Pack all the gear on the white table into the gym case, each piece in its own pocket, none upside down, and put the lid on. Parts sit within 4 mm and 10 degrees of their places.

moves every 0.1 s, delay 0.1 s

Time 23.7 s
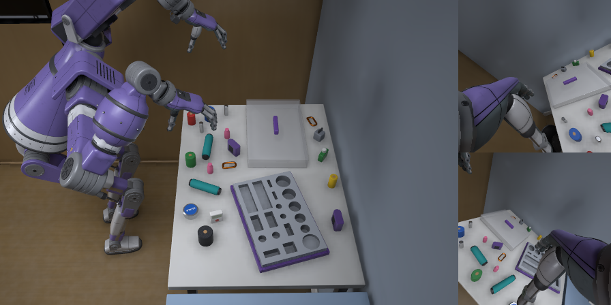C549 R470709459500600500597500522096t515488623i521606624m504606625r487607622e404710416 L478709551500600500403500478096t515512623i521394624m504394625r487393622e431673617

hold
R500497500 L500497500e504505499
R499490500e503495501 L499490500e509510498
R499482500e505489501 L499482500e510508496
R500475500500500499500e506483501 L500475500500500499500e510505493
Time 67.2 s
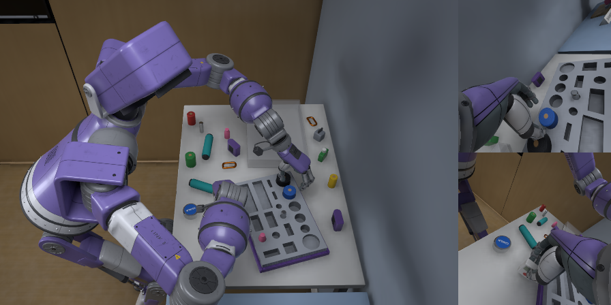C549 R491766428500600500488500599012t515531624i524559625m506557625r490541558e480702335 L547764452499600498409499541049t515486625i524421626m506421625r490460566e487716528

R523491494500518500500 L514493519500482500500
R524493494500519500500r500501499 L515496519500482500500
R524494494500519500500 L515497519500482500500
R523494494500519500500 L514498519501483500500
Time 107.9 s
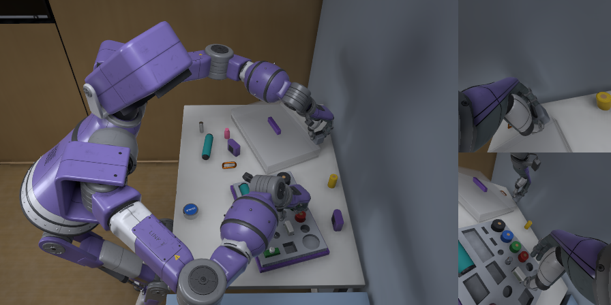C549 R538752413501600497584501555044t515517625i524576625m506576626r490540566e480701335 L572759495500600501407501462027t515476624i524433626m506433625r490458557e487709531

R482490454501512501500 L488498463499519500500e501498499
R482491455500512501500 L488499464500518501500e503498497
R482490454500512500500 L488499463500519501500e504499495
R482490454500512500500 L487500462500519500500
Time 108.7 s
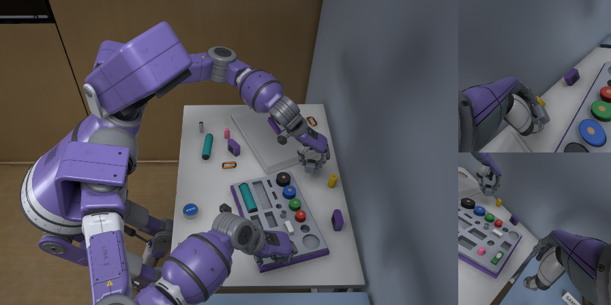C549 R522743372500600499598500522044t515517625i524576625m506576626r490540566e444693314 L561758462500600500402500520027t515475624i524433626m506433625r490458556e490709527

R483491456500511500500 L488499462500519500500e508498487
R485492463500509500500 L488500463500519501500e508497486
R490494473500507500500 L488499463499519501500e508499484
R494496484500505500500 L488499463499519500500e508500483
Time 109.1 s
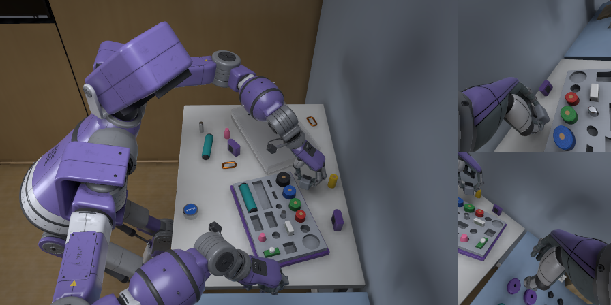C549 R514739353500600500600500505044t515517625i524576625m506576626r490540566e426689312 L555758446500600501412500547027t515475624i524433626m506433625r490458556e493709521

R498499493 L489500464500518500500
L488500463500518500500
R500500500 L487500462500519500500
L488502463499520500500
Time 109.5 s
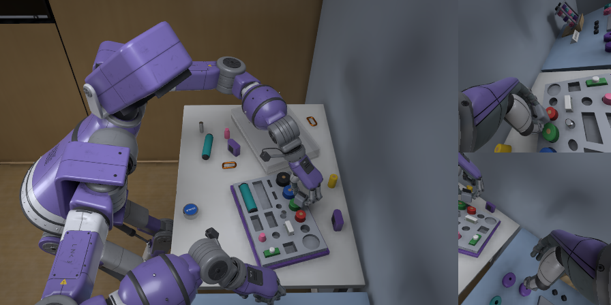C549 R513738349501600500600499501044t515517625i524576625m506576626r490540566e422688312 L550757429500600500429500570027t515475624i524433626m506433625r490458556e497709512

L488503463499519500500
L488505463500518500500
L488507463500519500500e505501469
L489511466500518500500
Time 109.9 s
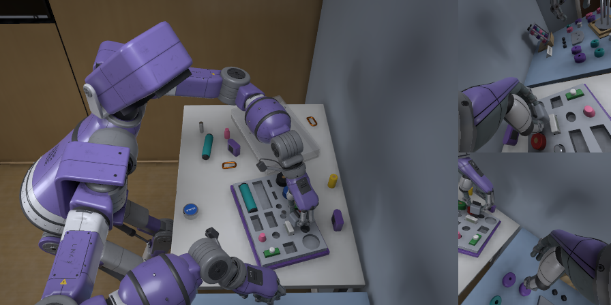C549 R513738349500600500600500501044t515517625i524576625m506576626r490540566e422688312 L544759413500600500452500588027t515475624i524433626m506433625r490458556e500711501

L491516473500514500500
L493518482499509500500
L497515491499504500500
L499511498
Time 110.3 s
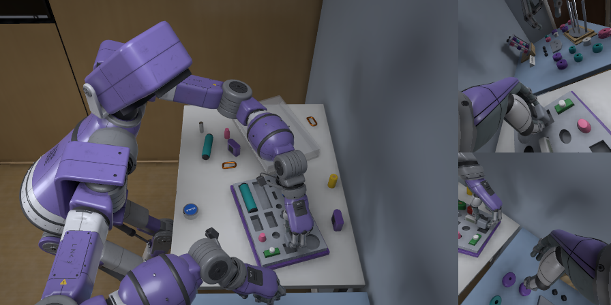C549 R513738349500600500600500501044t515517625i524576625m506576626r490540566e422688312 L540765401500600500472500596027t515475624i524433626m506433625r490458556e500714489

L500505500
L500501500500500499500
L500500500
Lt502489497r500499500
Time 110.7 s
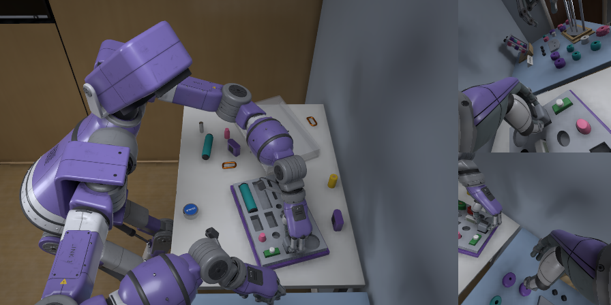C549 R513738349500600500600500501044t515517625i524576625m506576626r490540566e422688312 L540768400500600500473500596027t515475624i524433626m506433625r490458556e500715488

hold
hold
L501500500
L502500501499501501500
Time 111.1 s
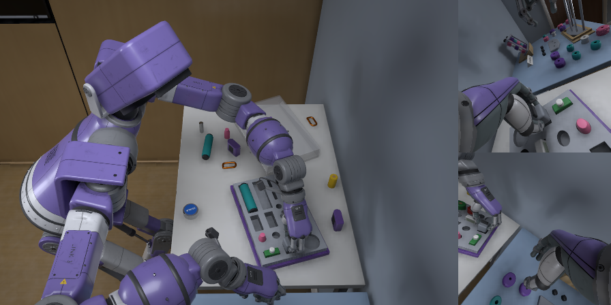C549 R513738349500600500600500501044t515517625i524576625m506576626r490540566e422688312 L540768400500600500473500596027t516475624i524433626m506433625r490457556e499715489

L502500501
L502501501498501501500
L502501500
L501502500t500489498i500506498
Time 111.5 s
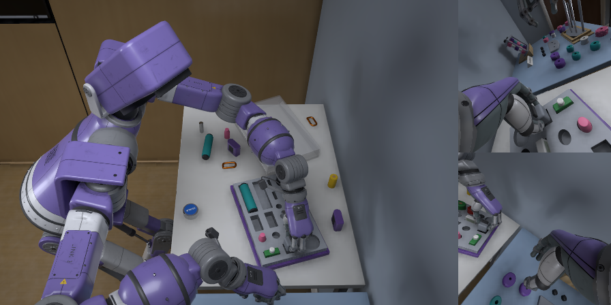C549 R513738349500600500600500501044t515517625i524576625m506576626r490540566e422688312 L541768400499600498474502597027t516476624i524433626m506433625r490457556e499716489

L500504500
L500505500
L500505500
L500505500
